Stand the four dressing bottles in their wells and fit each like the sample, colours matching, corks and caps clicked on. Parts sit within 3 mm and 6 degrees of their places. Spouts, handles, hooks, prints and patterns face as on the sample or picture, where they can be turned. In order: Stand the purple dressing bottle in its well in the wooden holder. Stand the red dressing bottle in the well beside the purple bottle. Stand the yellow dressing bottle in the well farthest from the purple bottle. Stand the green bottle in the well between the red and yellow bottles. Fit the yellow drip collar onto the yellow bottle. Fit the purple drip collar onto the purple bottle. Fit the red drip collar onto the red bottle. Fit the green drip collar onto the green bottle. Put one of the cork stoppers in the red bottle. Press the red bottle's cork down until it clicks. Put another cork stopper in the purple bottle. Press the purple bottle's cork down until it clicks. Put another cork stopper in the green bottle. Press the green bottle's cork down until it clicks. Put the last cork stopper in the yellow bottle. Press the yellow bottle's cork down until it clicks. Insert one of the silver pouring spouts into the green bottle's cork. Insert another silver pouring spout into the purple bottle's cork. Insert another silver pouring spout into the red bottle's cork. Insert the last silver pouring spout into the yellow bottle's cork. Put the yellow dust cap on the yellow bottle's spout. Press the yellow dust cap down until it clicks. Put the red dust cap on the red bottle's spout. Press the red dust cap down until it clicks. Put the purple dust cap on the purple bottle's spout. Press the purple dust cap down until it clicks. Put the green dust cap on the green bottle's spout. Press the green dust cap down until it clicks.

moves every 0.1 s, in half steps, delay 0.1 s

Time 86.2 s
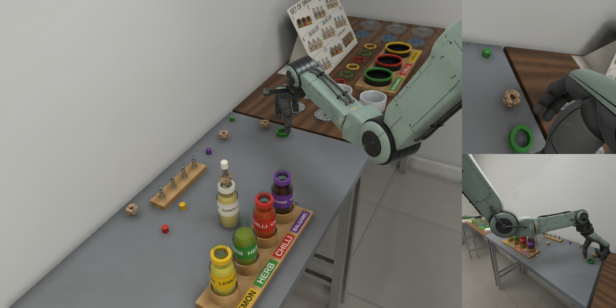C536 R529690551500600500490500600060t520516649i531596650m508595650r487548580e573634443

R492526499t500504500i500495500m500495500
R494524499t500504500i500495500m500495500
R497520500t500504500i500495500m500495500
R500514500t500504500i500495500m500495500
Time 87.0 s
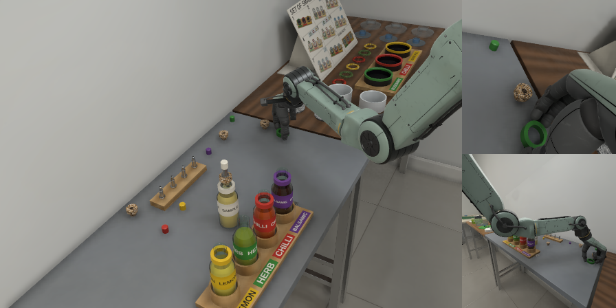C536 R528696551500600500490500600039t519525649i531583650m508583650r487548580e573634444

Rt500505500i500495500m500495500
Rt500501500i500495500m500500499
Rt500504499i500499499m500498499
Rt501510498i500498499m500496498r500500498
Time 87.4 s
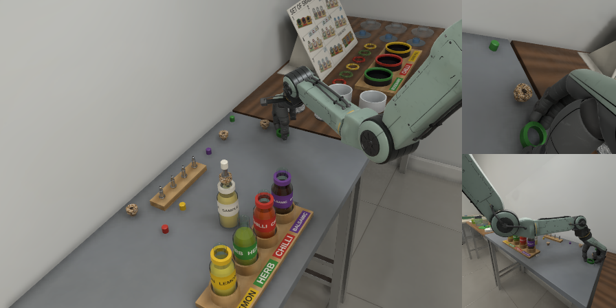C536 R528696551500600500490500600036t519525649i531580650m508581650r487548580e573634444

Rt501515497i499496498m500493498r500500496
Rt501515497i499494499
R500498500r500500496
R500494500r500500497
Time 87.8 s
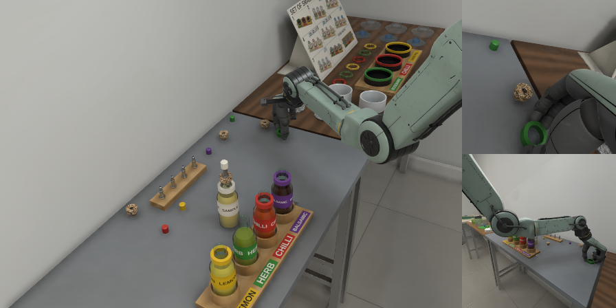C536 R528696551500600500490500600034t520527649i531580650m508581650r487548576e573634444

R498482494r500500497
R496472483500496500500r500501497
R490462461500490500500
R485452433500484500500r500501497
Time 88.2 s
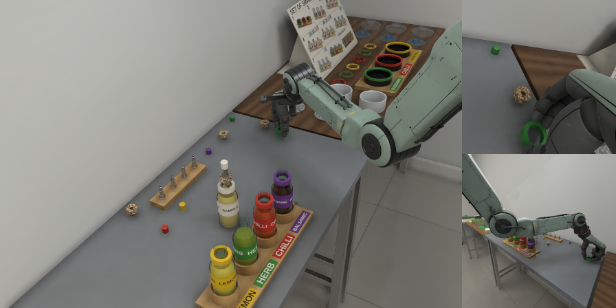C536 R527692548500600500488500599034t520527649i531580650m508581650r487549572e573635442

R479448414500480500500
R476450407499476498500r500501497
R475454405497474500500
R475454405498472501500
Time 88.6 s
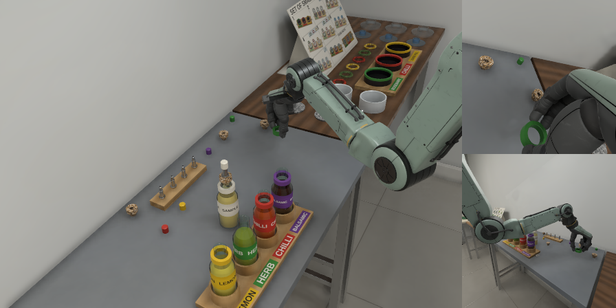C536 R522679527500600501470499595034t520527649i531580650m508581650r487550568e578641426

R476456402498472501500r500501499
R476456402497472500500
R475458401497470500500
R475460401497470500500
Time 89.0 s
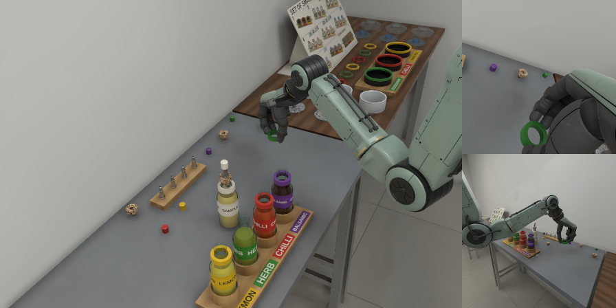C536 R517670508500600501453499588034t520527649i531580650m508581650r487551567e581644418

R475460401497472500500
R475460401497470500500
R475462401497470500500
R475462401497472500500
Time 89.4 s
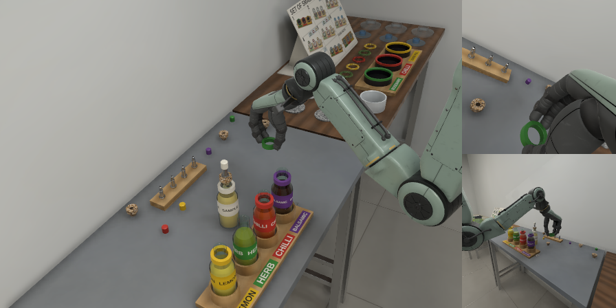C536 R512662486500600501434499575034t520527649i531580650m508581650r487551567e585645410

R473464399497472500500
R472466397497472500500
R472468397498474501500
R473468399498476501500
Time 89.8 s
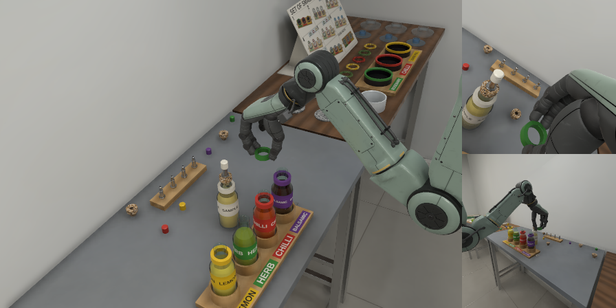C536 R507654464500600501420499560034t520527649i531580650m508581650r487551567e588646405

R472472397497476500500
R471476396497476500500
R471480396497480500500
R471486396496482501500
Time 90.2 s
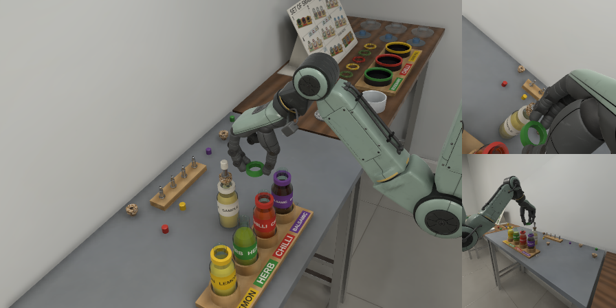C536 R501648441500600502411499546034t520527649i531580650m508581650r487551567e589646402

R471498399496482501500
R474514406498486501500
R481528430498490501500
R491538462497492500500
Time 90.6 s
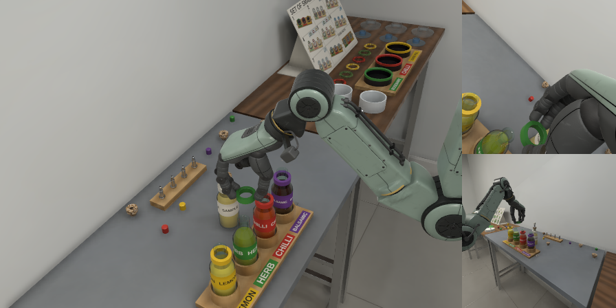C536 R495649420500600501406499535034t520527649i531580650m508581650r487551567e590646401

R495530486
R498512497
hold
hold
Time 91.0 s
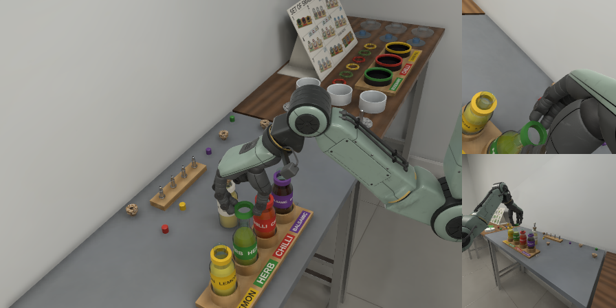C536 R494653417500600500406500533034t520527649i531580650m508581650r487551567e593646400

R495506493
R495512489
R497512492
R499512498
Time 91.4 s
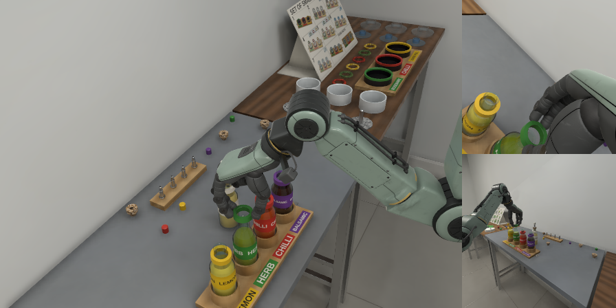C536 R494655416500600500406500533034t520527649i531580650m508581650r487551567e594646400

R500514500
R500516500
R500522500
R500528500
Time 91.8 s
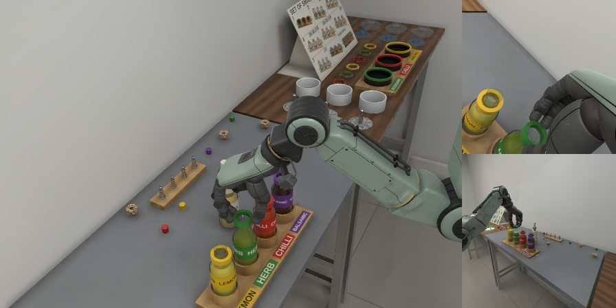C536 R493659415500600500406500533034t520527649i531580650m508581650r487551567e596646400

R500526500
R500520500
R500512500
R500508500
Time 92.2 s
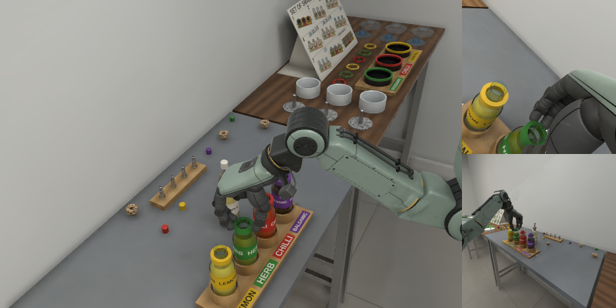C536 R493664415500600500406500533034t520527649i531580650m508581650r487551567e599646399

hold
hold
hold
hold
Rt500511498m500494498
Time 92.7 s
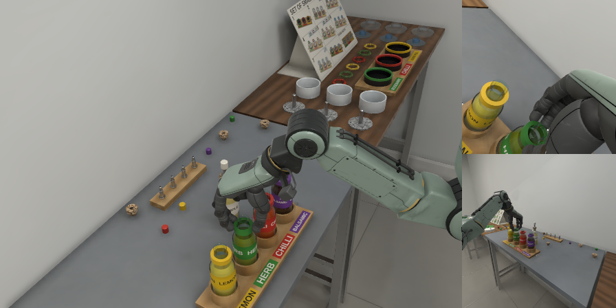C536 R493664416500600500406500533034t519527649i531580650m508581650r487551567e599646399

R500500500t500505499i500498499m500498499
Rt500499500i500501500m500501500
hold
Rt500499500i500501500m500501500
Ri500501500m500501500
hold
R502486499t500496500i500504500m500504500
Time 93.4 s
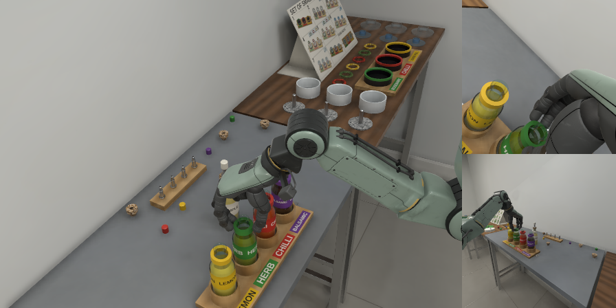C536 R493664416500600500406500533038t519525649i531582650m508583650r487551567e599646399

R500466500t500493500i500510500m500509500r500498505
R498440504t500493500i500510500m500509500r500497508
R496418512500502500500t500496500r500497508
R490420534t500499500r500499507
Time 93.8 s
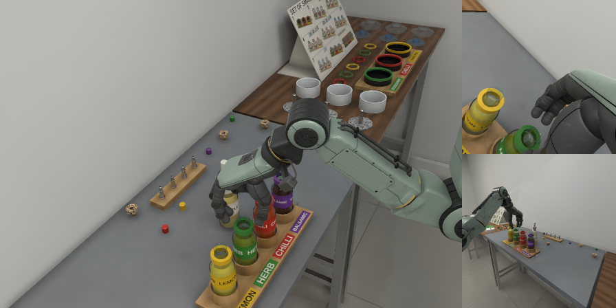C536 R493657416500600500406500533052t519520649i531591650m508591650r487549572e595646400

R481436560500502500500
R477458582500504500500
R476478595r500500501
R478496601r500500501
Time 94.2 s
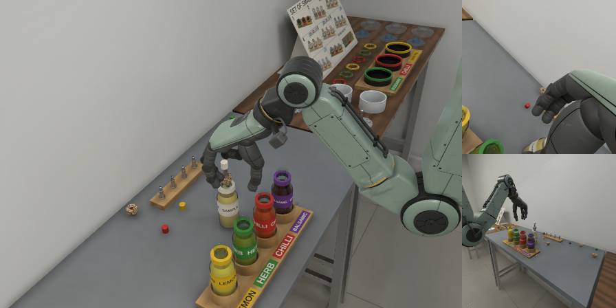C536 R490643428499600500406499535055t519519649i531593650m508593650r487548579e579645404

R482508603502502499500
R486518602
R487526600501502502500
R490536597
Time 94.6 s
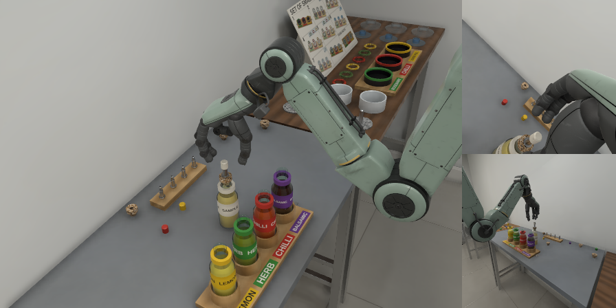C536 R486644450500600500407501536055t519519649i531593650m508593650r487548579e571643412

R493544595
R495558587503498500500
R497570576
R499582562501498502500
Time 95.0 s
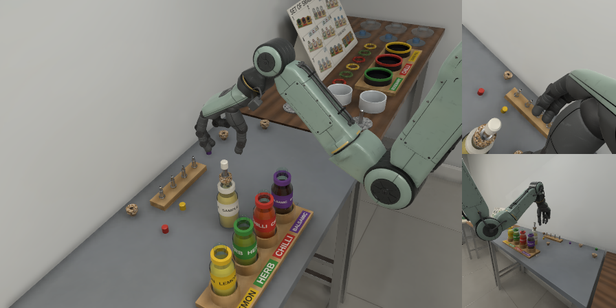C536 R484653471500600499407500535055t519519649i531593650m508593650r487548580e570641419

R502592548501498502500
R503598532503498500500
R501598519503496500500
R500582507
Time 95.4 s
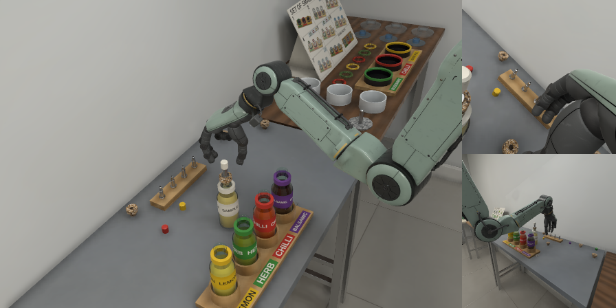C536 R484673483500600499406501534055t519519649i531593650m508593650r487548580e572642421

R500558500
R500532497
hold
hold
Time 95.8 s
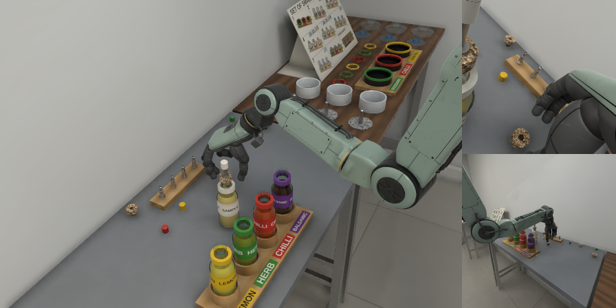C536 R484686484500600500405500533055t519519649i531593650m508593650r487548580e574642419

hold
R497510495t500501500i500499500m500499500
R496520491t500505500i500495500m500495500
R499526491
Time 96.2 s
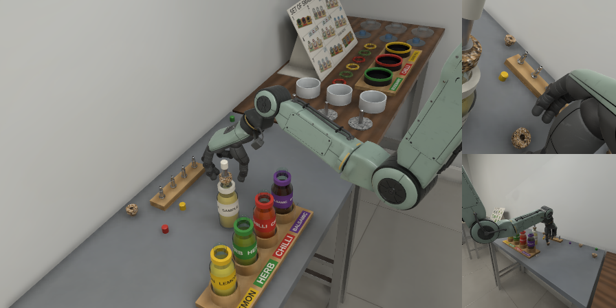C536 R484687483500600500405500533054t519519649i531593650m508593650r487548580e575643418

R500526493t500505500i500495500m500495500
R499522496t500504500i500495500m500495500
R499518498t500504500i500494500m500495500
R500512500t500504500i500494500m500495500
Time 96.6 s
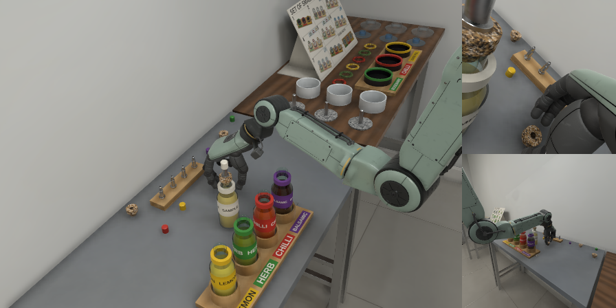C536 R483692482500600500405500533043t519524649i531587650m508586650r487548580e575643418

R502508499t500504500i500494500m500495500
Rt500504500i500494500m500495500
R500500500t500504500i500494500m500495500
Rt500504500i500494500m500495500
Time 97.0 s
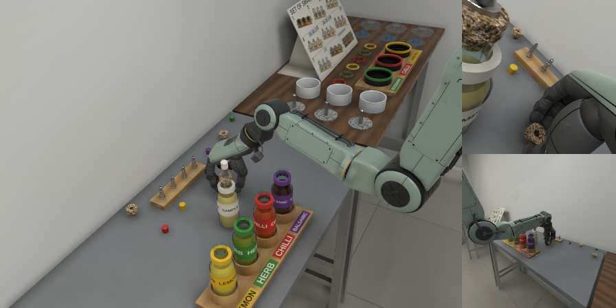C536 R484694482500600500405500533031t519529649i531579650m508580650r487548580e575643417

Rt500505500i500494500m500495500
Rt500500499i500499500m500495500
Rt500502500i499498500m500499500
Rt501509498i499495498m500497498r500500499
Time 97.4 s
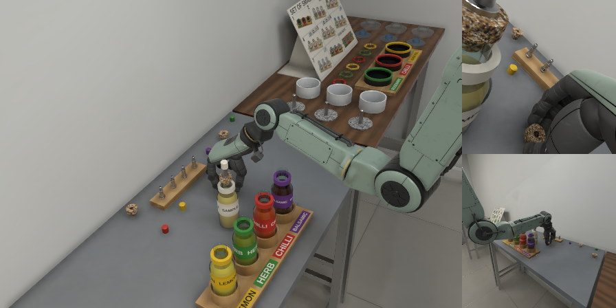C536 R483694482500600500405500533024t519531649i531574651m508575650r487548580e575643417

Rt501516496i499492497m500495497r500500496
Rt501515497
R500496500t501514497r500500496
R500488500i498492498m499494498r500500497
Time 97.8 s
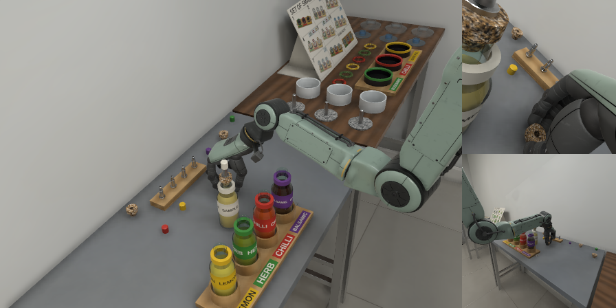C536 R483694482500600500405500533022t519533648i531573650m508574650r487548576e575643417

R503474498t502514497r500500497
R508460494r500501497
R520438486500498500500t502515496r500501497
R533420477t501516496i499491497m500493497r500501497
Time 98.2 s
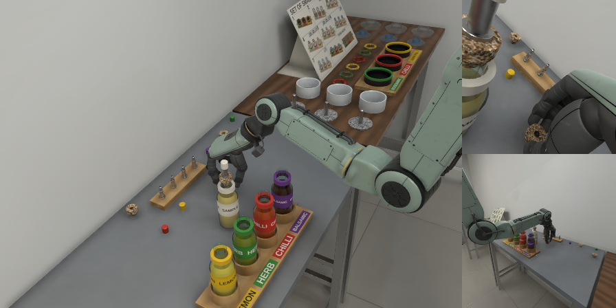C536 R484688481500600500405500533022t519533649i531573650m508574650r487549572e576643417

R543414467500496500500t501518495i499490497m500492497r500501497
R548416457499494498500
R547422448499490498500i498490497r500501498
R546426441499488498500t502518495r500502499
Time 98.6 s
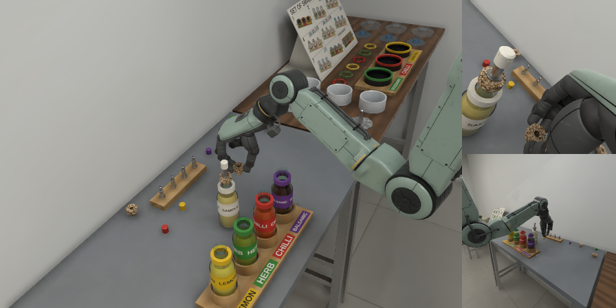C536 R493670474499600501405499530021t519533649i532573650m508574650r487550569e580644413

R542430434499486498500
R538436425497484500500
R532444417496482498500
R526454411498482497500
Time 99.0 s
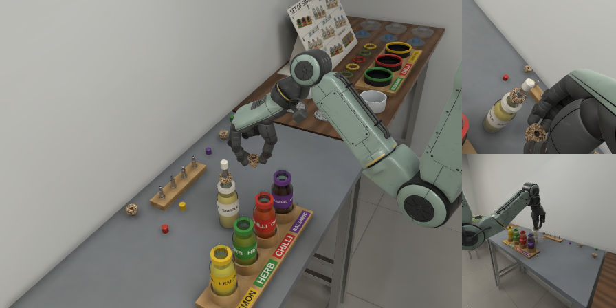C536 R503653458499600501402499518021t519533648i531573650m508574650r487552568e586646407

R514470408499482498500
R505490413497482500500
R501510438497486500500
R499522467497492500500
